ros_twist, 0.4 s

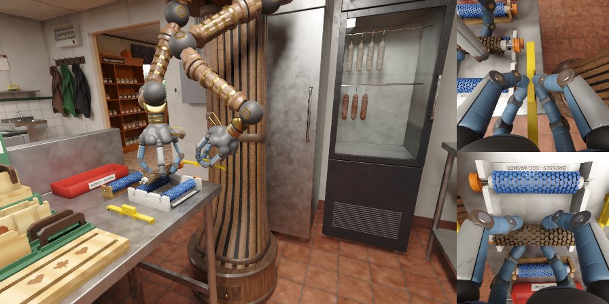R 583 -25 95, 1 0 -100, 64 -77 1, 53, tips 0 -37 178, 36 -1 178, -1 36 178, -35 1 178. L 459 85 111, -7 -73 -68, -75 -41 52, 9, tips 0 12 176, 15 -6 175, 5 -16 173, -10 3 175. Base. Camera 1252 544 390, -88 -39 -26, -40 92 -3

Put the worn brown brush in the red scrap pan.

right_twist: {linear: {x: 0.005, y: -0.234, z: 0.005}, angular: {x: 0.01, y: 0.01, z: -0.02}}
right_gripper: {position: 0.038}
right_thumb: {thumb_x: 0.000, thumb_y: 0.000, thumb_z: 0.000}
right_index: {index_x: -0.002, index_y: 0.003, index_z: -0.002}
right_middle: {middle_x: 0.003, middle_y: 0.000, middle_z: -0.002}
right_ring: {ring_x: -0.002, ring_y: -0.005, ring_z: 0.000}
left_twist: {linear: {x: 0.000, y: -0.001, z: 0.000}, angular: {x: 0.00, y: 0.00, z: 0.00}}
left_gripper: {position: 0.000}
left_thumb: {thumb_x: 0.003, thumb_y: 0.000, thumb_z: -0.003}
left_index: {index_x: 0.000, index_y: 0.000, index_z: 0.000}
left_middle: {middle_x: 0.000, middle_y: 0.000, middle_z: 0.000}
left_ring: {ring_x: 0.000, ring_y: 0.000, ring_z: 0.000}
cmd_vel: {linear: {x: 0.000, y: 0.000}, angular: {z: 0.000}}
